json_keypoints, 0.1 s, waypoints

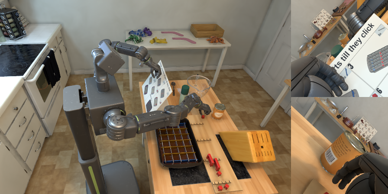R 734 -32 963, 17 -5 -98, 96 -23 17, 25, tips 12 21 105, 20 58 106, 5 58 105, -8 34 55, -18 33 50. L 442 228 1173, 5 -3 -100, -90 43 -6, 9, tips 13 -29 104, 20 -50 106, 5 -50 105, -8 -33 55, -18 -33 50. Base. Camera -1 -769 1894, 27 72 -64, 94 -33 3
{"right": {"points": [714.3, -26.2, 1081.0, 713.0, -27.0, 958.9, 755.9, -37.2, 966.7], "thumb": [12.1, 20.6, 104.8], "index": [20.2, 57.8, 105.6], "middle": [5.1, 58.1, 105.4], "ring": [-8.2, 34.1, 55.4], "little": [-18.3, 32.8, 49.6]}, "left": {"points": [435.9, 232.1, 1292.5, 429.3, 234.2, 1171.8, 455.4, 221.8, 1173.7], "thumb": [13.0, -28.6, 103.9], "index": [19.6, -50.3, 105.5], "middle": [5.2, -50.0, 105.3], "ring": [-8.0, -33.4, 55.0], "little": [-18.0, -33.0, 50.0]}, "base": [0.0, 0.0, 0.000]}

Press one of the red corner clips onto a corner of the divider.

{"right": {"points": [713.9, -25.8, 1081.6, 713.0, -26.6, 959.6, 755.5, -36.6, 967.4], "thumb": [12.1, 20.4, 104.8], "middle": [5.1, 58.3, 105.3], "ring": [-8.3, 34.3, 54.6], "little": [-18.0, 32.7, 49.3]}, "left": {"points": [436.4, 231.6, 1292.5, 429.5, 233.5, 1171.9, 455.7, 221.3, 1173.7], "thumb": [13.2, -27.9, 103.9], "index": [20.5, -50.3, 105.5], "middle": [5.3, -50.4, 105.3], "ring": [-8.0, -33.6, 55.1], "little": [-17.8, -33.1, 49.3]}, "base": [0.0, -0.1, 0.000]}
